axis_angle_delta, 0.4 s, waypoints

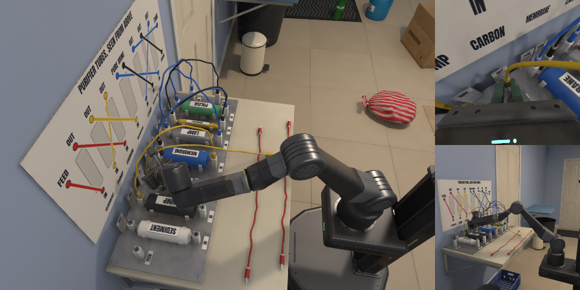R 856 81 89, 62 -39 -68, -53 -85 0, 13. Base. Camera 517 608 999, 11 -60 -79, -99 -17 0

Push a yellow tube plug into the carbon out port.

position: 0.1 0.0 -0.1; rotation: 0.34 0.94 -0.01 1.0; gripper: 2.5
base: 0.0 0.0 0.0
